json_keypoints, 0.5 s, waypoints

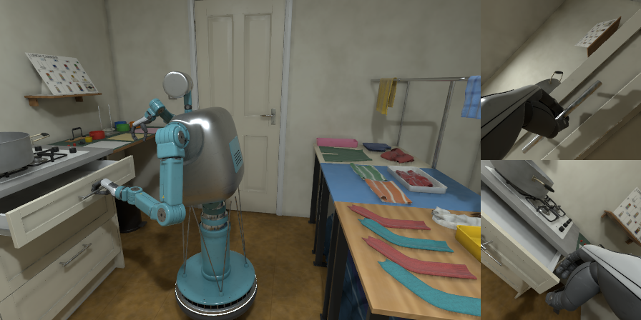R 479 -134 1002, 9 0 -100, 100 0 9, 40, tips 15 19 124, 21 74 125, 4 75 125. L 545 181 796, 86 0 -51, -51 0 -86, 0, tips 15 -46 122, 20 -54 125, 4 -50 124. Base. Camera -382 1210 1322, 19 -94 -29, -98 -20 0
{"right": {"points": [468.9, -134.3, 1121.4, 449.3, -134.0, 999.3, 509.1, -134.0, 1004.4], "thumb": [15.0, 19.3, 124.3], "index": [21.0, 74.2, 125.1], "middle": [3.8, 74.5, 125.2]}, "left": {"points": [441.9, 181.5, 856.6, 540.3, 181.4, 787.2, 550.5, 181.4, 804.4], "thumb": [15.2, -46.3, 121.8], "index": [20.5, -54.1, 124.8], "middle": [3.9, -49.9, 123.5]}, "base": [0.0, 0.0, 0.000]}

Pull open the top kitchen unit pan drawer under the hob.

{"right": {"points": [468.2, -134.0, 1121.9, 448.7, -133.7, 999.7, 508.5, -133.8, 1004.9], "thumb": [15.1, 19.2, 124.3], "middle": [3.8, 74.6, 125.2]}, "left": {"points": [307.0, 177.5, 857.1, 405.6, 177.6, 788.0, 415.7, 177.7, 805.3], "thumb": [19.2, -73.0, 106.0], "index": [19.5, -31.7, 113.6], "middle": [5.2, -42.5, 119.5]}, "base": [-0.1, 0.0, 0.000]}
